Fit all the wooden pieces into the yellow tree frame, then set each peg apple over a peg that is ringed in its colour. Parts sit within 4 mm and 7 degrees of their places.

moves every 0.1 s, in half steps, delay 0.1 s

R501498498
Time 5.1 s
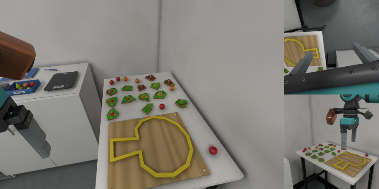C537 R445554275500600500406500465110

E510510
E534534
E568568
E600601
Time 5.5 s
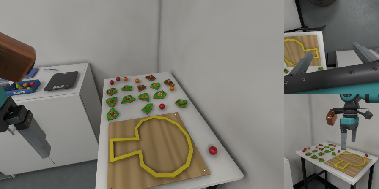C537 R445554275500600500406500465110

E620622
E624626
E610612
E581581
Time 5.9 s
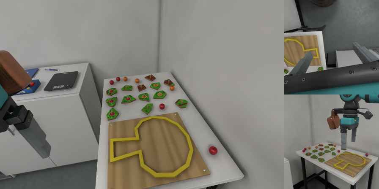C537 R445554275500600500406500465110

hold
hold
hold
hold
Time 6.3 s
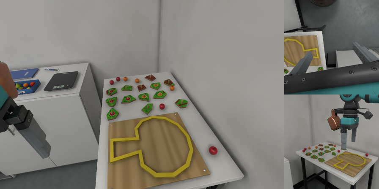C537 R445554275500600500406500465110

hold
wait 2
B501501499
B502503497
B505507493
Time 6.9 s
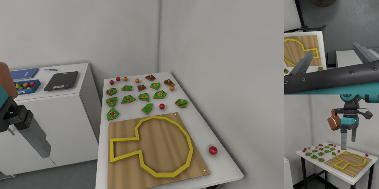C537 R445554275500600500406500465110

B509512489
B512517484
B515521480
B518525476
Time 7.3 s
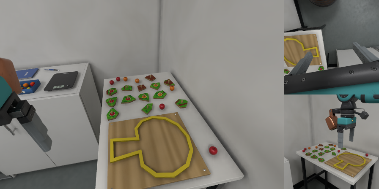C537 R444554279500600500405500469110

B521529473
B524532469
B527536465
B529539461
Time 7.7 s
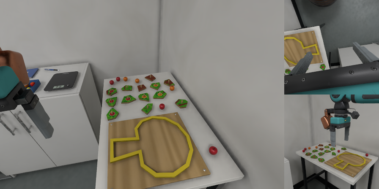C537 R441554288500600500403500477110

B532542459
B534545456
B537548453
B539551450
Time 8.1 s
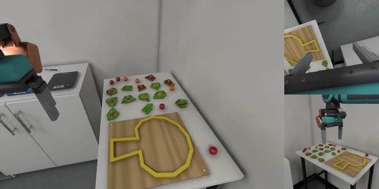C537 R437554301500600500401500489110

B541553448
B542555446
B543556445
B545557443
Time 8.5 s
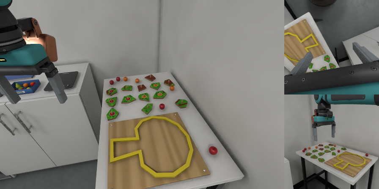C537 R436554317500600500400500505110

B546559442
B547560441
B547560441
B547560440
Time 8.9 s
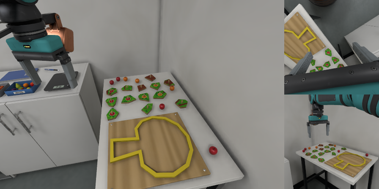C537 R437554335500600500402500522110

B547560440
B547560441
B546560441
B545559442
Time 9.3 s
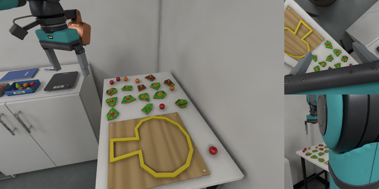C537 R441554354500600500408500538110

B545557443
B544556445
B542554447
B540552449
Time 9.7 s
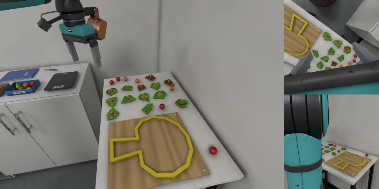C537 R449554370500600500415500553110

B538550451
B536548453
B534545456
B532541460
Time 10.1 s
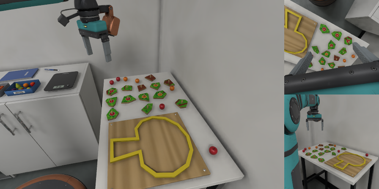C537 R457554383500600500424500565110

B529538463
B526535466
B523532469
B520528473
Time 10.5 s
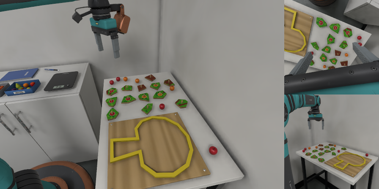C537 R464554392500600500431500573110

B517524477
B514519481
B511515485
B508511489
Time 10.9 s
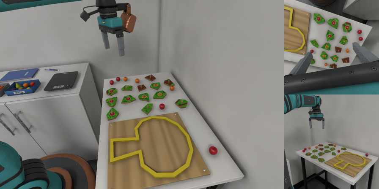C537 R469554396500600500436500577110

B505507494
hold
hold
hold
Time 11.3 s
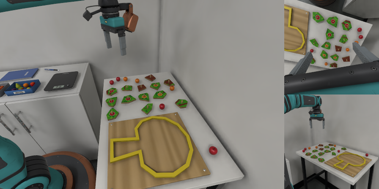C537 R470554398500600500437500578110

hold
R500500500500500500460
R506506499500500500460
R516520500500502500460
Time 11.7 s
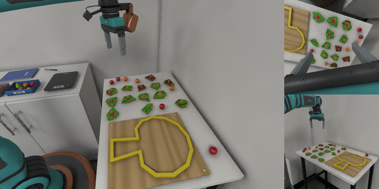C537 R470554398500600500437500578095

R545546505500506500460
R577574510500512500460
R614596516500516500477
R643608521500520500500
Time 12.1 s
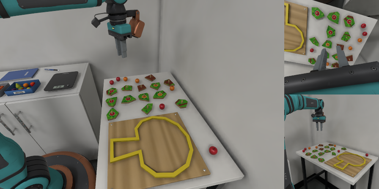C537 R478562399499600500440500580022

R658610521501522498500
R662612521501524498500
R652612519501522498500
R634612517499520497500
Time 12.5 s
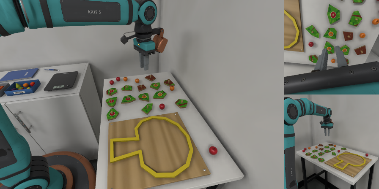C537 R503580402499600500451499587022

R599612511499514497500
R565610509499510497500
R531608504
R513602502
